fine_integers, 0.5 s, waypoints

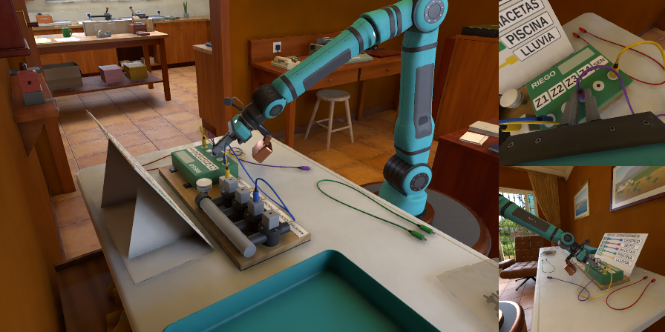R 801 -27 92, 73 -11 -67, -16 -99 -1, 12. Camera 980 999 558, -24 -86 -46, -96 27 -1
80099,-2678,9158,28087,-2239,12513,1226

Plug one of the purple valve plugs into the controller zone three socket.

80157,-2643,9328,28208,-2256,12139,17
